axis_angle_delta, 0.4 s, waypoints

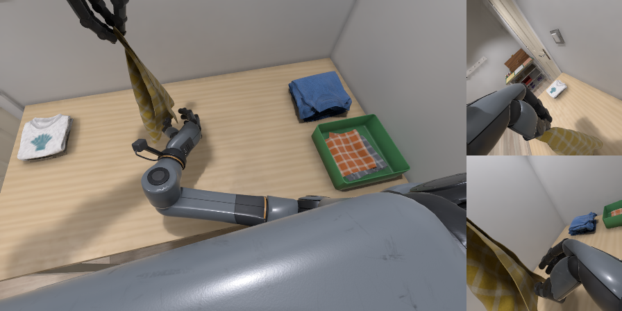R 507 41 185, 91 25 -34, 28 -96 2, 26, tips 16 26 124, 25 68 125, 6 68 124, -14 68 121. L 556 92 421, 0 0 -100, -22 -98 0, 0, tips 15 -40 123, 23 -47 124, 6 -52 126, -13 -48 121. Base. Camera 111 -17 667, 44 -12 -89, -26 -96 0

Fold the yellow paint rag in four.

right position: 0.9 -0.5 -0.2; gripper: 1.5; thumb: 0.1 1.1 -0.2; index: 0.0 -0.7 -0.2; middle: 0.0 -0.2 -0.1; ring: 0.0 -0.7 0.0
left position: 0.0 0.0 0.0; thumb: 0.5 -2.5 -1.1; index: -0.1 1.3 -0.7; middle: 0.0 1.1 -0.6; ring: 0.0 -0.1 0.0
base: 0.0 0.0 0.0
